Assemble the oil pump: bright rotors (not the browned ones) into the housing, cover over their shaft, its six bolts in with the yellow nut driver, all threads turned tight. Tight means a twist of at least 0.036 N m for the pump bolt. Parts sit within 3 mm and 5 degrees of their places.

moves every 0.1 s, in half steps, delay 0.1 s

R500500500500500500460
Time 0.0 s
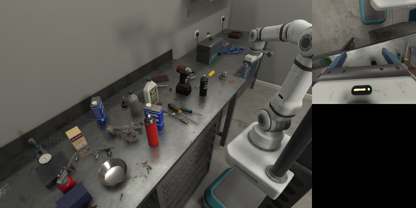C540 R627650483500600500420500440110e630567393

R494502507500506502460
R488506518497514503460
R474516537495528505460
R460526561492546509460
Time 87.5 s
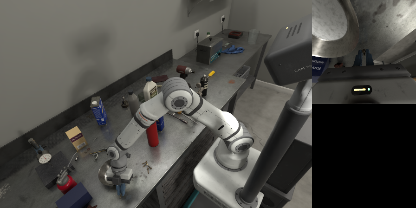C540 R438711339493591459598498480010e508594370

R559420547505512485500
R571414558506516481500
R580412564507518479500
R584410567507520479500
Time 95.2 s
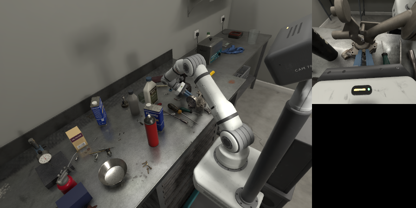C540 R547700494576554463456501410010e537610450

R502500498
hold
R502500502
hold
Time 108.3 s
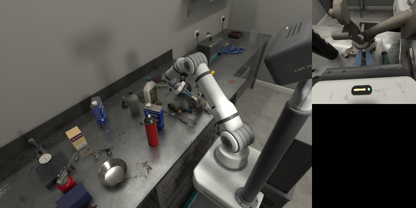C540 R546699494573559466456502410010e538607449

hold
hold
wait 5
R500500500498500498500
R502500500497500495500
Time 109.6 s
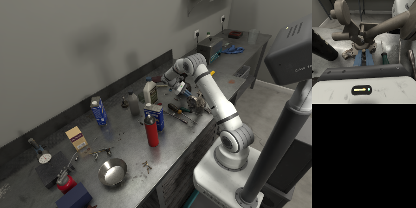C540 R547699494576554464456502410010e537609450

R502502500
R500504500
R500508500
R500510500
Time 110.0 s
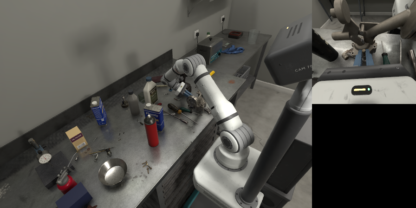C540 R547700494577553464456503410010e537610450

R500510498
R500500500
hold
hold
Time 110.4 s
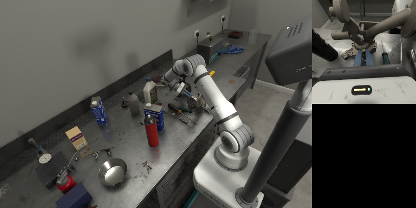C540 R547700494577553464456503410010e536611451

hold
hold
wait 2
R502500498
hold
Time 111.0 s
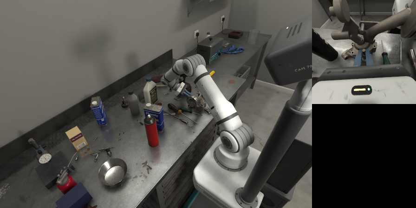C540 R547700494577553464456503410010e537611450

hold
hold
R500500502
hold
hold
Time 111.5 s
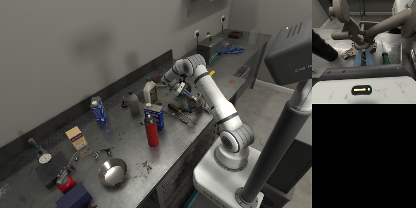C540 R547700494577553464456502410010e537611451

R498500502
hold
R498502500
R499502496
R499500496
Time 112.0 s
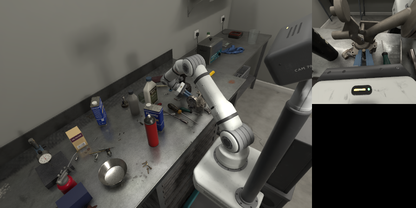C540 R547700494577553464456503410010e536611451

R501500496
R503500497
hold
R504500499
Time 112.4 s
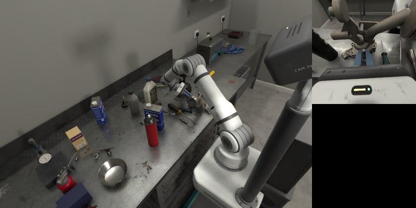C540 R547700493577553464456503410010e536610450

hold
R504502501
R503500503
hold
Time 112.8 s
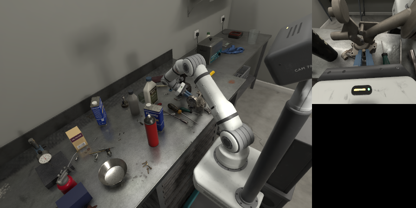C540 R547700493577553464456503410010e537610450

R501500504
R499500504
R497502505
R495500503
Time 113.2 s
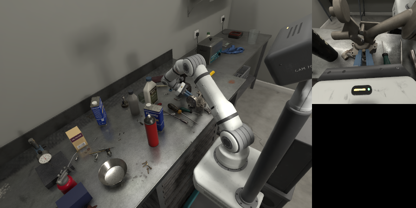C540 R547700494577553464456502410010e537611451

hold
R496500499
R497502497
R497500497
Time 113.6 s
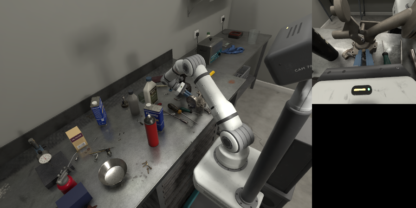C540 R547700494577553464456503410010e536611451

R499500496
R501500496
R504502499
hold
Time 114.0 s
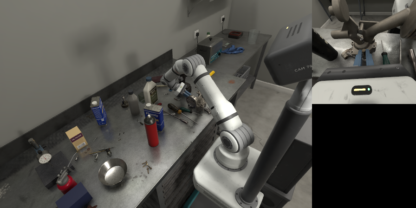C540 R546700494577553464456503410010e536611450

hold
hold
R500496500
R500492500
R500492500
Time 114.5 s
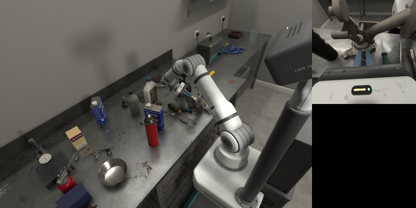C540 R547700494577553464456502410010e536611450

hold
hold
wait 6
R502500500498500500500
R503500503498500498500
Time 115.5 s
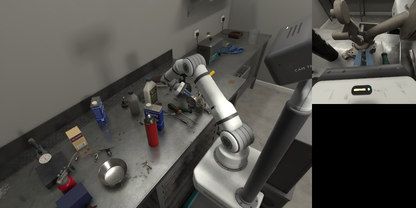C540 R546699494577553464456503410010e537610450

R503502503499500496500
R504502501499500496500
hold
hold
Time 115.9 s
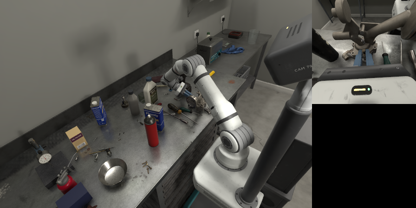C540 R547699494578551463456503410010e536611451

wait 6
R498500500
hold
hold
R500502500
R500508500
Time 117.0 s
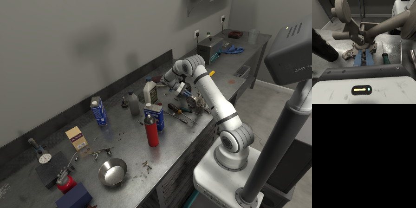C540 R547699494578551463456502410010e536612451

R500512500
R500512500
R500500500
hold
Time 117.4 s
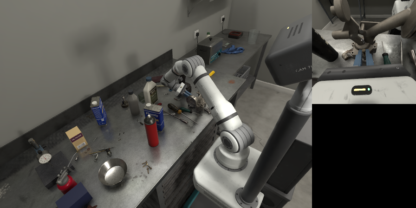C540 R547700494578550463456503410010e536613452

hold
hold
hold
hold
hold
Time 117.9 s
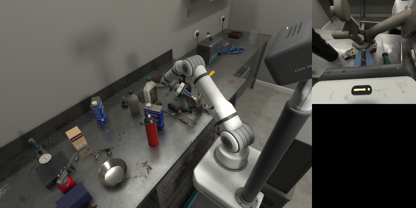C540 R547700494578551463456502410010e536612451

hold
R502500500
hold
hold
R500502498
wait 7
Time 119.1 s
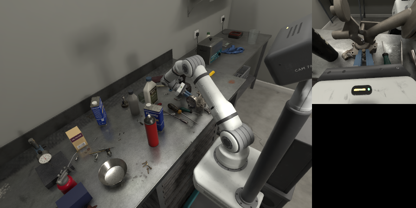C540 R547700494578551463456503410010e536612451

hold
R500500498
hold
hold
hold
hold
R500500500
hold
R500502500
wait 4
R500504500
R500506500
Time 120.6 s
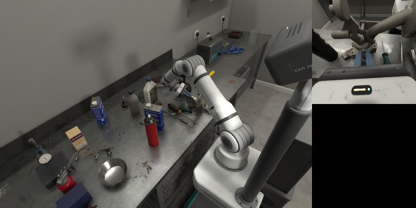C540 R547701494578551463456502410010e536612451

R500508500
R500508500
R500508498
R500506498
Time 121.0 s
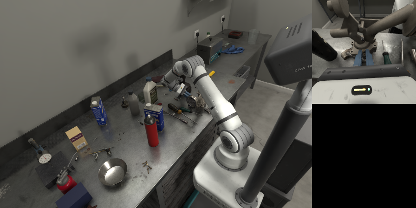C540 R547702494578551463456502410010e536613452

R500500500
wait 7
R500500498
hold
hold
hold
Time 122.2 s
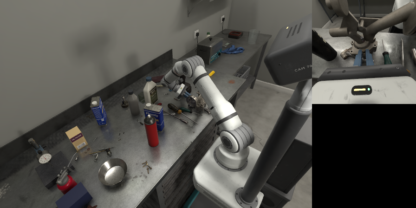C540 R547703494578551463456503410010e536613452

R500500498
hold
R498500498
hold
R500500498
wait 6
R502500500
hold
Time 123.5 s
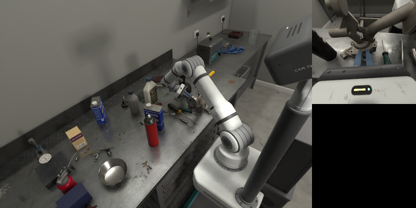C540 R547703493578551463456502410010e536613452

hold
hold
hold
R502500500
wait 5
R500502500
hold
R500500500
hold
hold
hold
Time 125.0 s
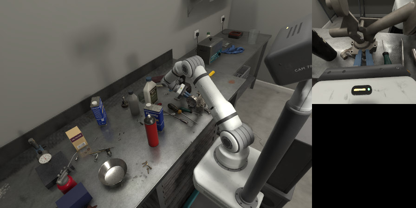C540 R547703494578551463456503410010e536613452

hold
hold
R498502500
hold
hold
R500500500
hold
R500498502
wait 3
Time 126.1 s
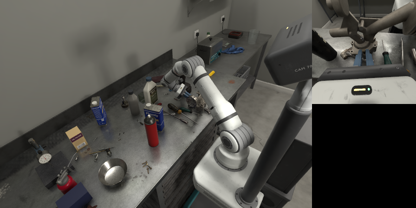C540 R547702494578551463456502410010e536613452

R500500500500500500510
R500500500500500500507
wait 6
R502496498
R505494497500500500483
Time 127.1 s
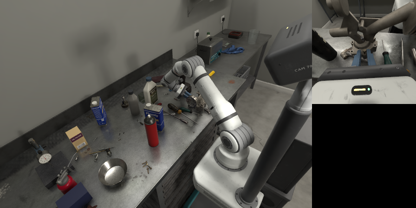C540 R547702494578551463456502410017e536613452

R505496497
hold
hold
hold
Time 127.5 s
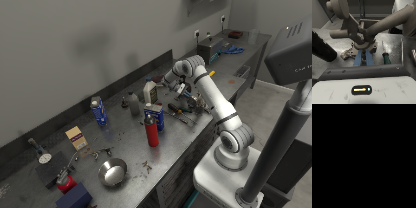C540 R548702493578551463456502410010e536612451

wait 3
R500500500500500498500
R500500500499500496500
R500500500499500494500
R500500500499500494500
R500498500499500494500
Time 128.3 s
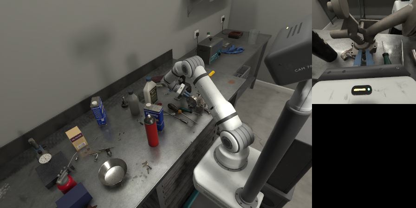C540 R547702493579548463456503410010e535614452

R500498500497500493500
hold
R500500500499500496500
R500500500
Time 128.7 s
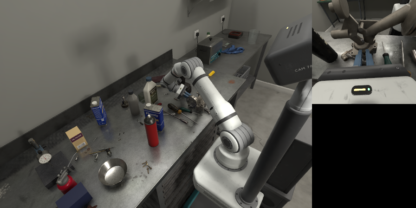C540 R547702493581545462456504410010e534616453

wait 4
R500502498
hold
R500500498
R500500498500500502500
hold
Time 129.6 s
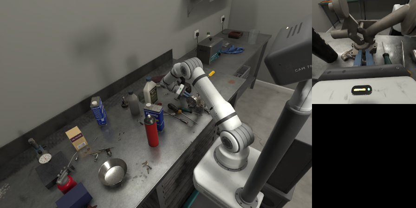C540 R547702493582544462456504410010e534616453

R500500498
hold
R500502498
hold
hold
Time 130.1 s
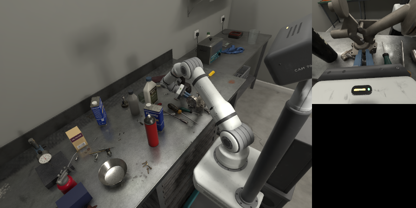C540 R547702493581544463456504410010e534615453

hold
R500500498500500500510
R500500498500500500507
hold
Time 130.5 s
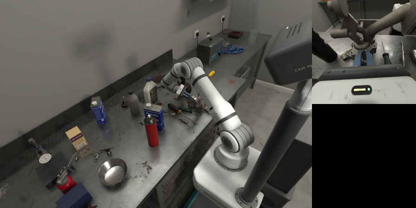C540 R547702493582544463456504410017e534616453

hold
hold
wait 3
R496494501
R491484504
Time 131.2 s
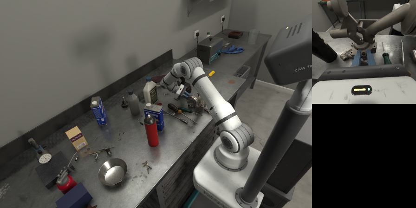C540 R547702493581544462456504410017e534616453

R481470504500498500500
R473460500500492500500
R466446485500482500500
R462434465502470502500
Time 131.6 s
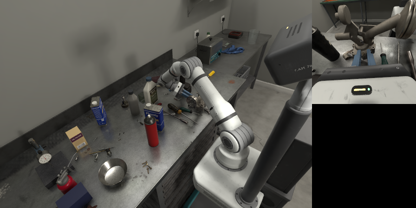C540 R543696494583544465460504409017e533614451

R461424441503456503500
R459420422503444505500
R458420409503438505500
R458420407503436505500
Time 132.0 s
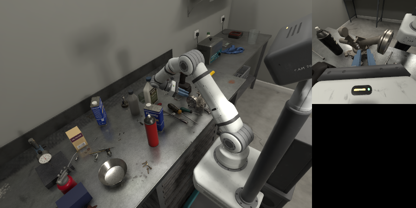C540 R535681481588547495491505401017e531597433

R456420407503436503500
R454420406503436503500
R452420406503436505500
R452420406503438505500
